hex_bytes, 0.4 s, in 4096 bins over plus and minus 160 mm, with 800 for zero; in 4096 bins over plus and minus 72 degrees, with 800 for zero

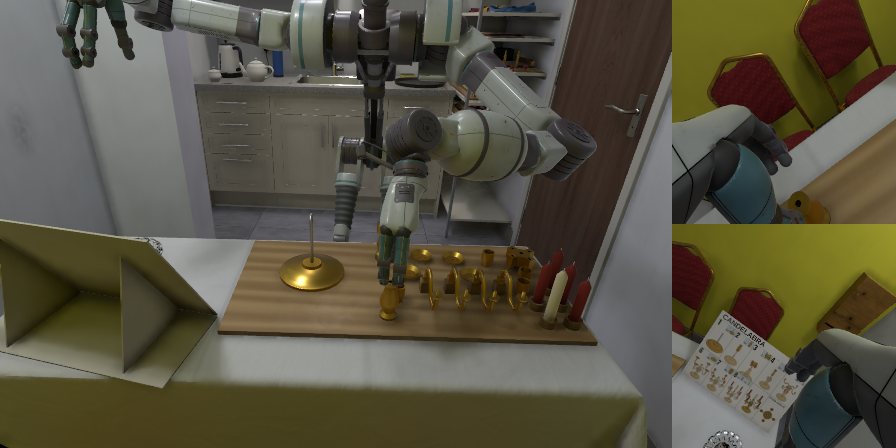R -469 77 901, 0 100 0, -16 0 -99, 119, tips 21 -14 152, 30 130 154, 6 130 155. L 111 423 653, 0 100 0, 14 0 99, 55, tips 21 -20 153, 34 -96 155, 9 -96 154. Base. Camera 565, 1 46 89, 100 -1 0

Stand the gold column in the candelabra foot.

8008008008008008000008008008008008008008008008007F286891C8008008009F68037BE80080083B80080083D800800800800
